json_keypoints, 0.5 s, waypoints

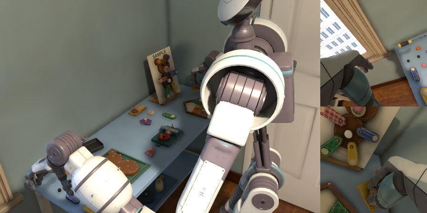R 402 -834 94, 0 -1 -100, 81 -58 1, 9, tips 21 42 153, 34 71 155, 9 72 153. L 624 397 241, 0 0 -100, -100 0 0, 119, tips 21 13 152, 30 -130 154, 6 -130 154. Base. Camera -65 1046 1045, 32 -81 -50, -94 -34 -4
{"right": {"points": [401.7, -832.3, 213.9, 390.3, -825.1, 93.8, 414.0, -842.1, 94.1], "thumb": [20.6, 42.1, 153.3], "index": [34.3, 71.2, 154.9], "middle": [9.3, 72.0, 153.5]}, "left": {"points": [624.2, 396.8, 360.8, 554.7, 396.6, 240.8, 693.7, 396.6, 240.8], "thumb": [21.4, 13.5, 151.9], "index": [30.0, -129.6, 153.6], "middle": [5.8, -130.1, 154.5]}, "base": [0.0, 0.0, 0.000]}

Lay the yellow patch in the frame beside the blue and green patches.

{"right": {"points": [381.1, -789.5, 217.5, 371.6, -790.3, 97.5, 391.5, -788.6, 97.6], "thumb": [22.1, 51.2, 151.1], "index": [33.3, 66.0, 153.7], "middle": [9.1, 69.5, 152.2]}, "left": {"points": [624.3, 396.7, 360.7, 554.7, 396.7, 240.8, 693.7, 396.7, 240.7]}}
